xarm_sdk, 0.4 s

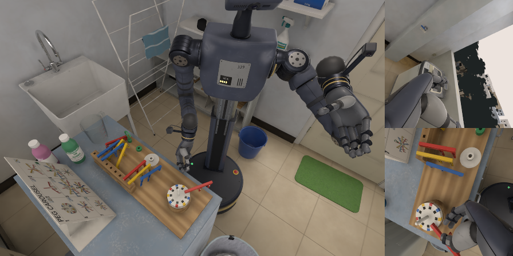R 406 -136 152, 78 42 -46, -18 -56 -81, 17, tips 15 31 124, 23 62 125, 6 63 125, -10 41 65, -22 39 59. L 515 247 657, 85 -52 4, -50 -80 34, 96, tips 15 12 123, 21 -106 124, 4 -106 125, -13 -107 122, -28 -104 102. Base. Camera 876 -25 1003, -64 -12 -76, -21 98 2
right.set_servo_cartesian([406.0, -136.1, 152.4, -119.7, -21.1, -49.9])
right.set_gripper_position(148)
right.move_thumb(15.1, 30.8, 124.4)
right.move_index(23.3, 62.5, 125.3)
right.move_middle(6.2, 62.6, 125.2)
right.move_ring(-9.7, 40.6, 65.5)
right.move_little(-21.6, 39.5, 59.3)
left.set_servo_cartesian([514.8, 246.7, 656.8, 83.8, -70.3, 64.6])
left.set_gripper_position(850)
left.move_thumb(15.0, 12.0, 123.1)
left.move_index(21.1, -105.6, 124.2)
left.move_middle(4.0, -106.2, 125.3)
left.move_ring(-12.6, -106.9, 121.5)
left.move_little(-28.2, -104.4, 102.2)
base.move(0.0, 0.0, 0.0)

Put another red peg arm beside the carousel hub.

right.set_servo_cartesian([414.3, -174.1, 157.0, -136.4, -29.8, -38.4])
right.set_gripper_position(146)
right.move_thumb(15.3, 30.8, 124.4)
right.move_middle(6.2, 62.5, 125.2)
right.move_little(-20.7, 39.3, 59.5)
left.set_servo_cartesian([515.5, 246.6, 656.5, 83.8, -70.3, 64.5])
base.move(0.1, 0.0, 0.0)
